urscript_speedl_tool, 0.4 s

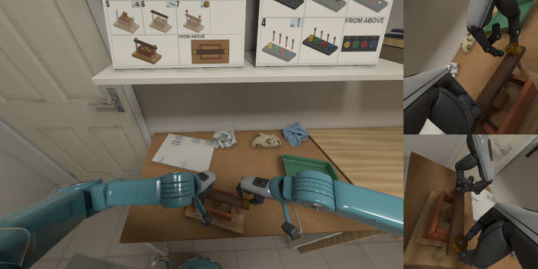R 154 483 191, 0 100 1, -74 0 67, 11, tips 12 28 124, 16 63 125, 7 44 73. L 16 490 215, 1 100 0, -56 1 -83, 0, tips 21 -44 80, 20 -35 118, 6 -44 75. Base. Head 11 43. Camera 626, 0 68 73, 100 0 0

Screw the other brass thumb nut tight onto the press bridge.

speedl(in_tool([0.000, 0.000, 0.000, 0.00, 0.00, 0.00]), a=5) # right
rq_move(199) # right
set_thumb([-0.005, -0.003, 0.000]) # right
set_index([0.002, 0.004, 0.001]) # right
set_middle([0.000, 0.000, 0.006]) # right
speedl(in_tool([0.000, 0.000, 0.000, 0.00, 0.00, 0.00]), a=5) # left
rq_move(255) # left
set_thumb([0.000, 0.000, 0.000]) # left
set_index([-0.003, -0.009, 0.003]) # left
set_middle([0.000, 0.000, 0.000]) # left
set_base([0.000, 0.000, 0.000])
set_head([0.00, 0.00])
